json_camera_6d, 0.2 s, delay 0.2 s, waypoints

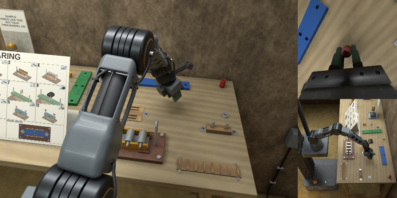R 101 -16 1041, 34 53 77, 63 48 -61, 23. Base. Camera 1522, 3 -80 -60
{"arm": {"position": [0.101, -0.016, 1.041], "rotation": [0.697, -0.695, 0.173, 0.631, 0.481, -0.609], "gripper": 0.023}, "base": [0.000, 0.000, 0.000]}

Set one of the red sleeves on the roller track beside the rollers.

{"arm": {"position": [0.022, -0.012, 0.982], "rotation": [0.667, -0.716, 0.206, 0.673, 0.461, -0.578], "gripper": 0.014}, "base": [0.000, 0.000, 0.000]}
